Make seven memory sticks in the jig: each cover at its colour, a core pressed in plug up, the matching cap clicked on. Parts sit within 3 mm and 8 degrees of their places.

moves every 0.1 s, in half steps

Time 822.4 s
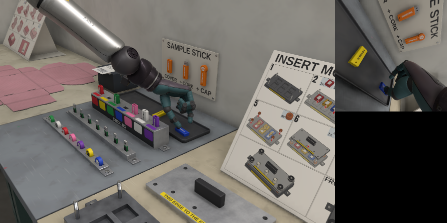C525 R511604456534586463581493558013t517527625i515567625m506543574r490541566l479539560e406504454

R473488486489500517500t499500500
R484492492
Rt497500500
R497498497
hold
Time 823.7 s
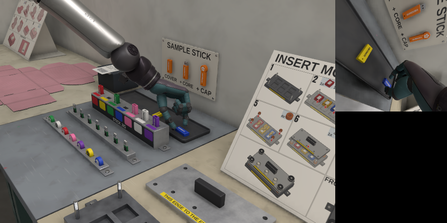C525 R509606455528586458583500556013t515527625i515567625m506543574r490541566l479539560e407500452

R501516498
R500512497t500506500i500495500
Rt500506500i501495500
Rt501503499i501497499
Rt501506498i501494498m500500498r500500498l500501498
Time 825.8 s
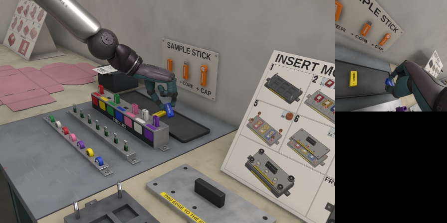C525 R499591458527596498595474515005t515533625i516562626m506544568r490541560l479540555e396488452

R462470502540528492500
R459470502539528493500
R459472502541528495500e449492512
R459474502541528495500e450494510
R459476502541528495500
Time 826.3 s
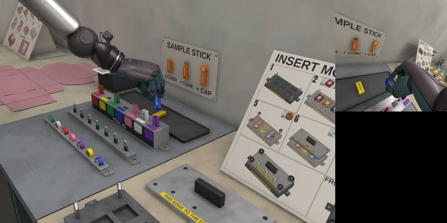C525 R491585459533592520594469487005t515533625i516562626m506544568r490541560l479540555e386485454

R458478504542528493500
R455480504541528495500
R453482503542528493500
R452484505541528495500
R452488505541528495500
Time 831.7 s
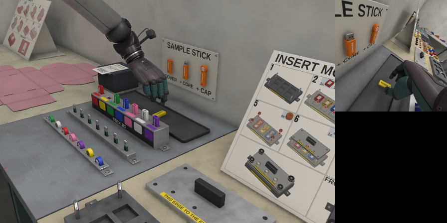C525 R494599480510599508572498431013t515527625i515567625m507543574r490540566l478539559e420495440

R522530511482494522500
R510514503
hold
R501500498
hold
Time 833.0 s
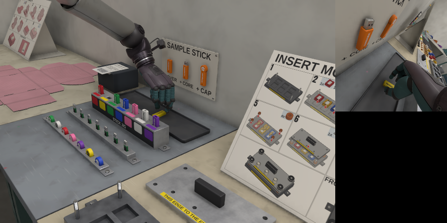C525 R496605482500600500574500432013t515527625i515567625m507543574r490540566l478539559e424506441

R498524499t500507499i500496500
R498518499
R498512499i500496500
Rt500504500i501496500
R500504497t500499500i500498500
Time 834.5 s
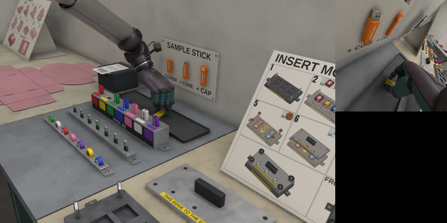C525 R496607482500600500582500442005t515533624i516563626m507544567r490541560l479540554e424505441

R498490499500456500500
R496492499500456500500
R494494498500456500500e493462489
R493496499500456500500
R493498499500456500500
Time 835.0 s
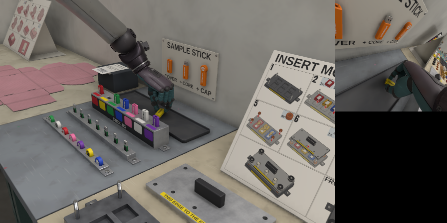C525 R495606482500600500596500471005t515533624i516563625m507544567r490541559l478540554e423496439

R493500499502456501500
R494500501502456501500
R494502501502456501500
R494502501500462500500
R496500499501474498500
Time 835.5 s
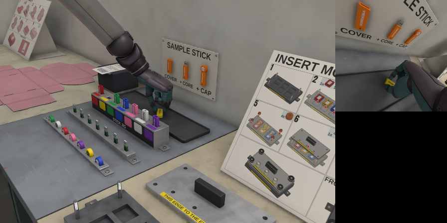C525 R494606483500600500600500501005t515533624i516563625m507544567r490541559l478540554e424491435

R497502497t500502499i500497499
R498506499t501500500i500499500
R498508499500498500500t500498500i500502500
Rt500496500i500505500
hold
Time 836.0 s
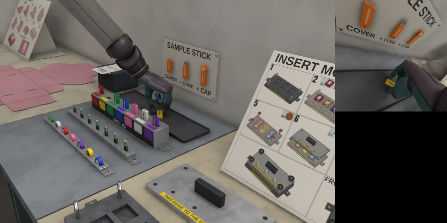C525 R494608483500600500600500505009t515530624i516565625m507544567r490541559l478540554e424491435

hold
Ri500502500
hold
R500498497497500500500
R500498500486502499500
R500496503472502500500
R499496507462502499500e498542524
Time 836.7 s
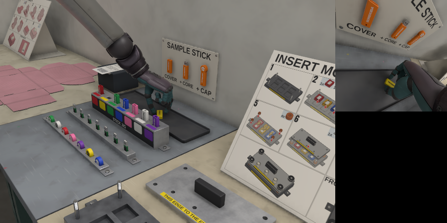C525 R494608483500600493600500504012t515529624i516568625m507544567r490541559l478540554e424493436

R502498507456502500500
R499500507454502499500t500499500i500499500m500500503r500500502l500500502
R499500507454502499500m500500505r500499505
R501500506454502499500m499500506
R499502504457504498500t500499500m499499503r500499503l500500502
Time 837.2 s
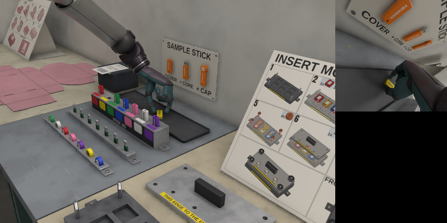C525 R495607483501593462600500503012t515528624i516567625m507544571r490540564l478540556e423506442

R499504502470502499500i499499500m500500502r500500502
R497504500t500504500i499496500m500500502r500500502l501499504
R500504497l501499503
R500504497t500504500i500495500
Rt501504500i501494500
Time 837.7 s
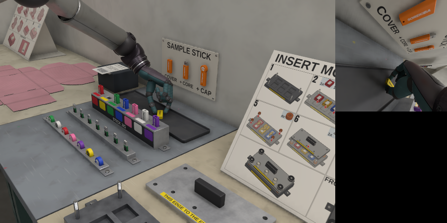C525 R495608484501587450600500502008t515531624i515564626m506543574r490540566l479539560e422514445

R498506496t501504500i501494500
Rt500504500i501493500
Rt500503499i501495498m500500499
Rt500505498i501492497m500500497r500500497l500500497
Rt501505498
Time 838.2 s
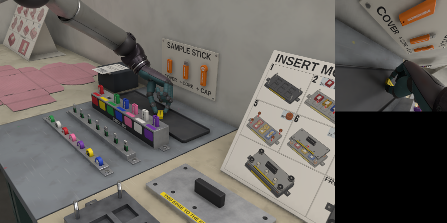C525 R495608484502587450600499502005t515533624i515562626m506543573r490540566l479539559e422514445

R497500497t501507498i501490498m500500497r500500497
R497488497m500500497r500500497l500500498
R493474496507504498500
R487460494520510491500t501506499i501493498m500500497r500500497l500501498
R478454492533516486500i501494498r499501498
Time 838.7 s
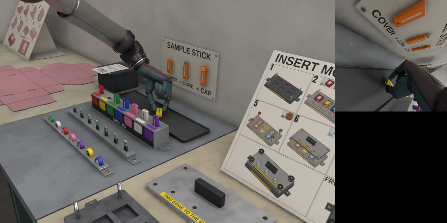C525 R494605484502588453600498500005t515532624i515561626m506544569r491540561l479540555e421510445

R469456490540518483500e472404493
R464460491541520482500r500501500
R461464491541520482500
R458466491542522480500
R458468491542520480500
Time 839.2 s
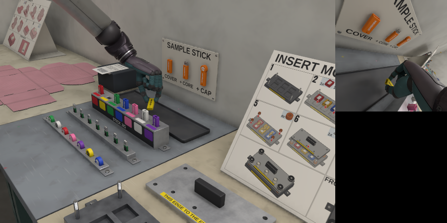C525 R487597483509597479598487484005t515532625i515561626m506544568r490541560l478540555e414491443

R455470491544520482500
R455472491541520482500
R455474491541520482500
R455474491541520482500
R454476493542520480500e425472518
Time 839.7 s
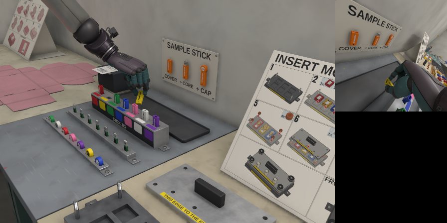C525 R478592483522597507592482466005t515532625i515561626m506544568r490541560l478540555e402480444

R452476492544522482500e420478522
R451480493542522480500e418486523
R451480493542522480500
R451482493542520480500
R451484493542520480500
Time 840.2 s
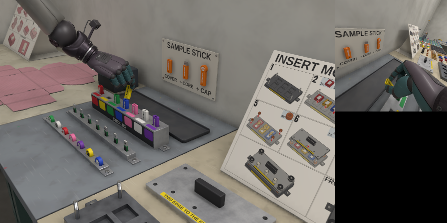C525 R469587483538587531583483447005t515532625i515561626m506544568r490541560l478540555e386476449

R450486492542520480500
R448488494542520480500
R448492494542520480500
R450494495544520482500
R451504496544520482500e434538523
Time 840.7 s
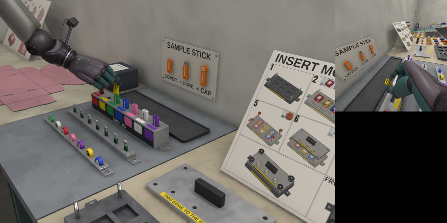C525 R459585483554569548573490432005t515532625i515561626m506544568r490541560l478540555e371479452

R454516496544522482500
R464522496537518484500
R480518496526512488500
R493510496514506493500
hold
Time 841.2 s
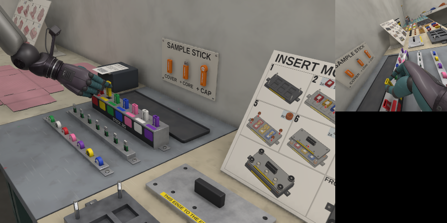C525 R453587483566551555564500423005t515532625i515561626m506544568r490541560l478540555e362487457

hold
hold
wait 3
R500504497498500499500
R497508497498500496500
R497512497
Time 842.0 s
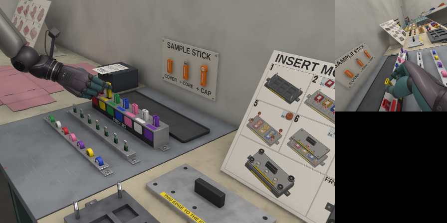C525 R453588483567550555564499423005t515532625i515561626m506544568r490541560l478540555e361488457

R498516499
R500516497
R500518497
R500516497
R500516497t501505499i500496499
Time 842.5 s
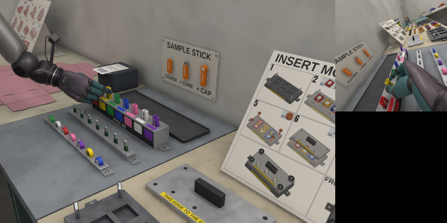C525 R453592483567549555564498423005t515532625i515561626m506544568r490541560l478540555e361492459

R500514497t500502500i500499500
R500510497t500499500i500501500
R500506497t500497500i500503500
Rt500495500i500505500
Rt500495499i499505499m500500502r500500502l500500502
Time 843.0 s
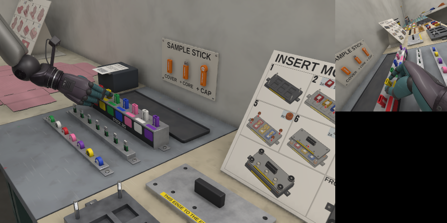C525 R453594483567549555564498423011t515528625i515565626m506544568r490541560l478540555e362494460

Rt500497499m500499503r500500503l501499503
Rt500499500i500501500m500499504l500499504
Rt500501500m500499503r500500502
Ri500499500m500500502r500500502l500500502
Rm500501502
Rr500500502
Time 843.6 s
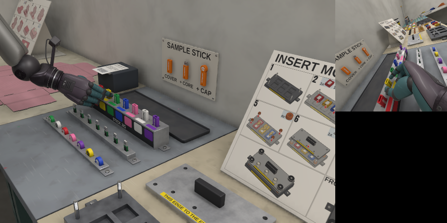C525 R453594483567549555564498423013t515527624i515567625m507543573r490541565l478539559e362494460

R500488497m500501502r500499501
R500470497
R502450494494494501500
R506438487483482502500
R512438473475472502500t500504500i500495500
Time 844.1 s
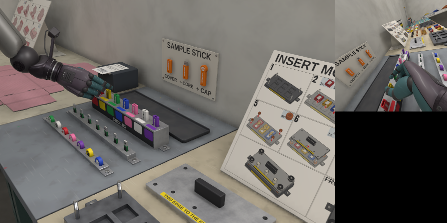C525 R453586483564553556568495427013t515527624i515566625m507544574r490540566l479539559e361488457

R517448457469466503500e488450474
R522462443469464503500t500504500
R525478435468464504500i500497499
R526490431468464504500t501505499i501494499m500500497r500500498l500500498
R526498431468464504500t500501500i500498500m499500500r499500500l501500500
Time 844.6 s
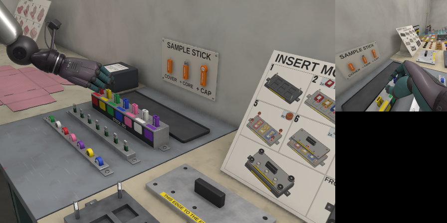C525 R458581471548567556584482449003t515533624i516559625m507544573r490540565l478539558e362479453

R526502431468464504500t500504499i500496499m500500498r500500499l500500499
R525508432468462504500t500499501i500503501m500500502r500500502l500500501
R525510435468462504500r500500501
R524514437468462504500
R524514437471462504500t500499500
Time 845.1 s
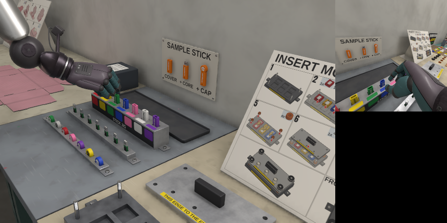C525 R463583458532581549595476478004t515533625i516561626m506544574r490540566l478539559e378473448

R524516437471462504500
R524518437468462504500
R524520437468462504500e567496475
R524520437468464504500
R524522437468464504500
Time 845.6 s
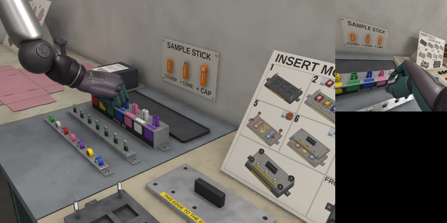C525 R467588445517592536597478509005t515532624i516561626m506544575r490540566l478539559e393472442

R524522439468464504500
R524524439468462504500
R523524441469462503500
R524526439469462503500
R523526441468464504500e544518484
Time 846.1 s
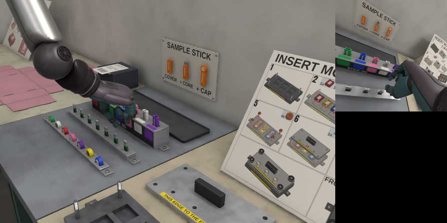C525 R472594432508598518591486539005t515532624i516561626m506544575r490540566l478539559e405473437

R523526441468464504500
R518522450473468504500
R512516463480478502500
hold
hold
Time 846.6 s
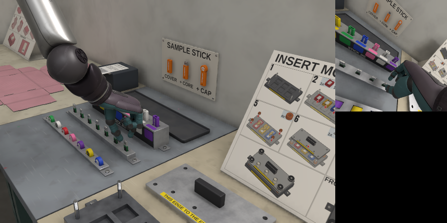C525 R475597424504600503583495556005t515532624i516561626m506544575r490540566l478539559e412476435

hold
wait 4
R498510499
R498520499t500505500i500494500
R498524499
R500518497t500505500i501493500
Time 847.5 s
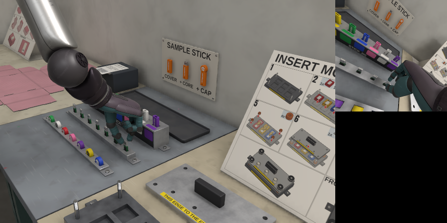C525 R475600424504600503583495556000t515536625i516557626m506544575r490540566l478539559e413478436

R500510497t500505500i501493499
Rt500505500
Rt500502499
Rt500507497i501492497m500500497r500500498l501500498
Rt501507497r500500497
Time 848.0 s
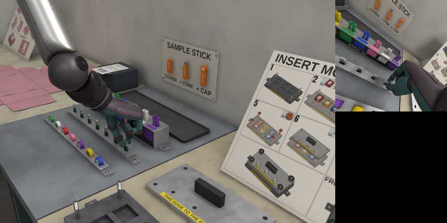C525 R475601424504600503583495556000t515538625i516553626m506544574r490540565l479539559e414479437

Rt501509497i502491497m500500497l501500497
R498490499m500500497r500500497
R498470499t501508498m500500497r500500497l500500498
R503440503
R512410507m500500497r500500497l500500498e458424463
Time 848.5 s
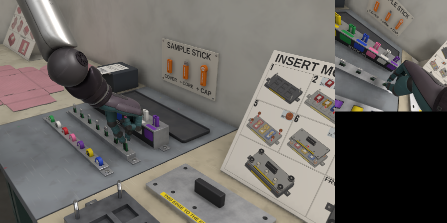C525 R475598424504600503583495556000t515538625i517553626m506544569r490540561l479540555e412476435

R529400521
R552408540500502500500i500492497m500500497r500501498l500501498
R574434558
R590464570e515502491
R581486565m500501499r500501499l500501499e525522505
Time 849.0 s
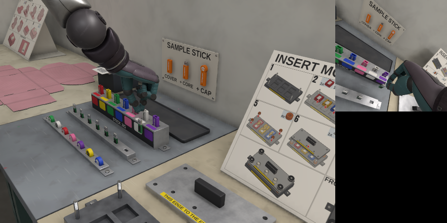C525 R486582433504600503583495555000t515540624i517551625m507544565r490541558l478541553e407465428

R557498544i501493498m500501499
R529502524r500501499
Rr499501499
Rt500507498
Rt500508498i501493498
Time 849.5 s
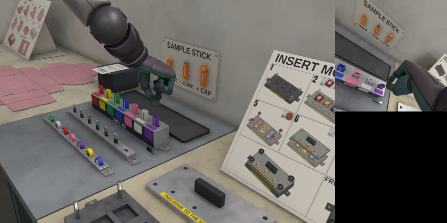C525 R493582439504600503583495555000t515539624i517550625m506545565r490542557l478541552e410468429

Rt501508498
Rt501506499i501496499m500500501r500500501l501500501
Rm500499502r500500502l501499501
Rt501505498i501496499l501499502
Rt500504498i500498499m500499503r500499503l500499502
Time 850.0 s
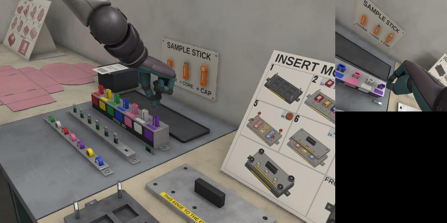C525 R493582439504600503583495555000t515539625i517550625m506544566r490542559l479541553e410468429

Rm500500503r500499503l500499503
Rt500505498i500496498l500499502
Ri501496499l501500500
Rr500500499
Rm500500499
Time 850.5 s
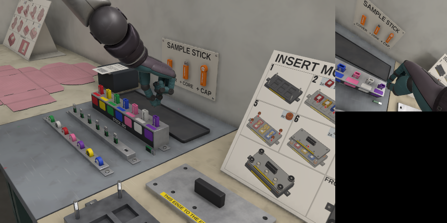C525 R493582439504600503583495555000t514540624i517552626m506544569r490541561l479540555e410468429

hold
hold
R498496462512496510500t501503499i500498499
R497502428523492522500t500498500i499503500m500500503r500500502l500500502
R497534412533488530500t500493500i498511501m500500505l500499504
